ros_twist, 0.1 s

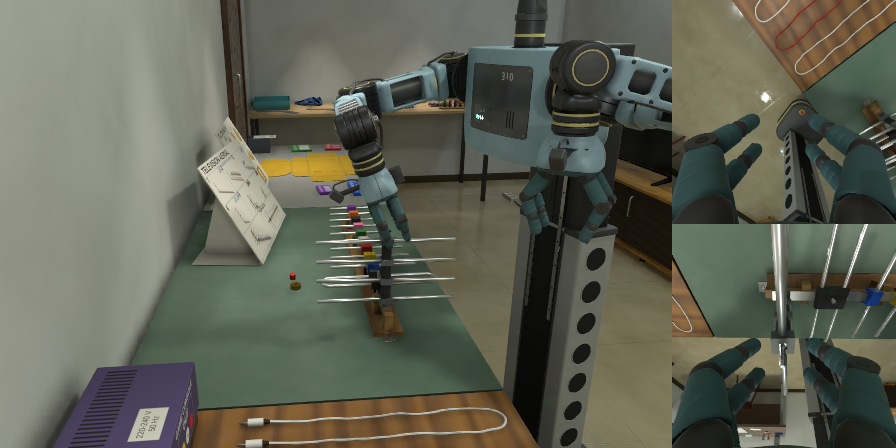R 400 82 208, -33 10 -94, -26 -96 -1, 46, tips 18 -32 131, 19 31 131, -19 30 131, -19 -30 131. L 295 409 313, -2 1 -100, 56 -83 -1, 50, tips 19 33 131, 19 -33 131, -19 -33 131, -19 33 131. Base. Camera 864 990 579, -33 -88 -33, -93 36 -1

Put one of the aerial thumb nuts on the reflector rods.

right_twist: {linear: {x: 0.070, y: -0.019, z: 0.067}, angular: {x: 0.00, y: 0.00, z: 0.00}}
right_gripper: {position: 0.050}
right_thumb: {thumb_x: 0.000, thumb_y: 0.000, thumb_z: 0.000}
right_index: {index_x: 0.000, index_y: 0.000, index_z: 0.000}
right_middle: {middle_x: 0.000, middle_y: 0.000, middle_z: 0.000}
right_ring: {ring_x: 0.000, ring_y: 0.000, ring_z: 0.000}
left_twist: {linear: {x: 0.000, y: 0.000, z: 0.000}, angular: {x: 0.00, y: 0.00, z: 0.00}}
left_gripper: {position: 0.050}
left_thumb: {thumb_x: 0.000, thumb_y: 0.000, thumb_z: 0.000}
left_index: {index_x: 0.000, index_y: 0.000, index_z: 0.000}
left_middle: {middle_x: 0.000, middle_y: 0.000, middle_z: 0.000}
left_ring: {ring_x: 0.000, ring_y: 0.000, ring_z: 0.000}
cmd_vel: {linear: {x: 0.000, y: 0.000}, angular: {z: 0.00}}
